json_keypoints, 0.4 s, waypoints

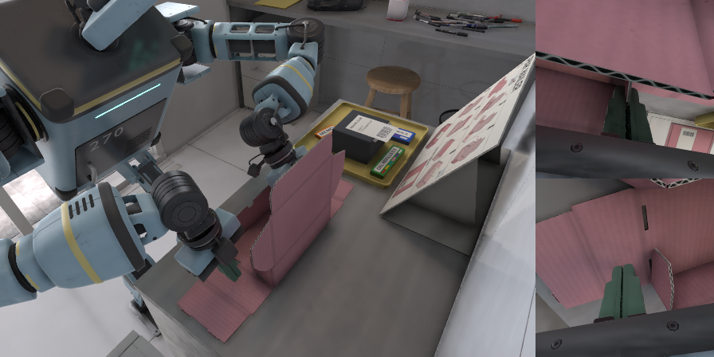R 559 -120 805, 20 19 -96, 1 98 19, 0. L 587 126 795, 64 5 -77, -7 100 1, 2. Base. Camera 851 -364 1372, -47 58 -67, 80 60 -4
{"right": {"points": [534.5, -142.2, 920.1, 558.9, -129.4, 802.8, 559.0, -109.8, 806.7]}, "left": {"points": [510.3, 120.4, 886.7, 586.2, 137.2, 794.6, 587.6, 115.0, 794.4]}, "base": [0.0, 0.0, 0.000]}

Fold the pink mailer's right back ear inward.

{"right": {"points": [476.2, -173.5, 913.6, 487.6, -172.8, 793.5, 488.2, -147.9, 796.3]}, "left": {"points": [512.6, 119.9, 874.5, 586.6, 136.0, 780.9, 587.7, 116.0, 780.5]}}
